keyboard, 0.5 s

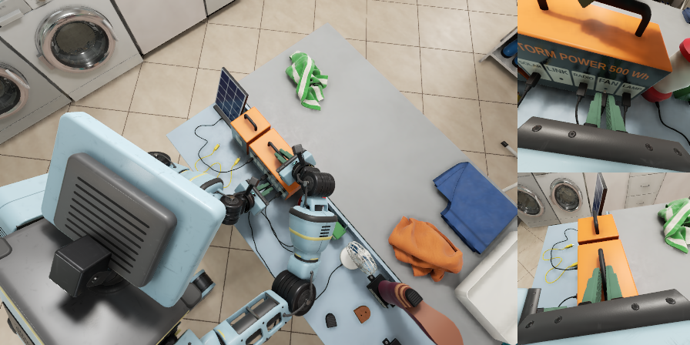R 93 880 320, -42 63 65, 78 -12 62, 10. L 55 982 229, 59 65 48, 63 0 -78, 10. Base. Camera 1685, 2 96 28, 100 -2 0

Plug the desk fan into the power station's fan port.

R> x10 L> d10 w7 x10
